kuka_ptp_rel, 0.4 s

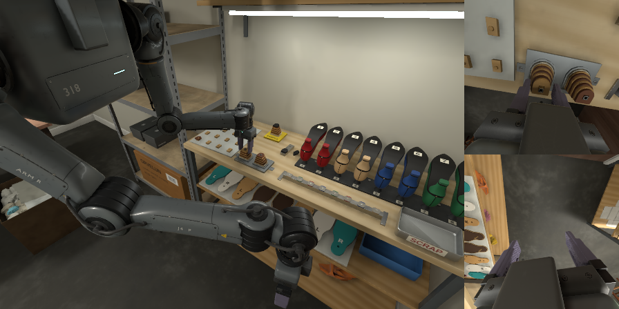R joints 31 -8 -14 56 1 -88 16, 584 -90 115, 0 0 -100, 0 -100 0, 94. L joints -4 2 29 95 64 -94 -19, 285 489 71, 0 0 -100, 96 -27 0, 45. Torso joints 614. Base. Camera 577 -374 699, -32 75 -59, 93 36 -4

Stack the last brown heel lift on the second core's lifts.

R: PTP_REL {A1 -0.02, A2 0.03, A3 0.01, A4 0.06, A5 -0.01, A6 -0.04, A7 -0.01}
L: PTP_REL {A1 -5.15, A2 2.13, A3 -0.49, A4 5.64, A5 0.43, A6 -4.70, A7 0.93}
